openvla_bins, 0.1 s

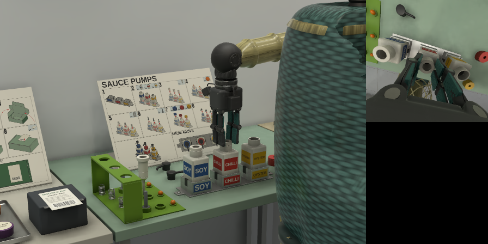R 123 44 1745, 1 96 29, 87 -15 47, 33. Camera 660, -1 -96 -27

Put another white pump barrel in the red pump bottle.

128 128 128 128 128 128 106
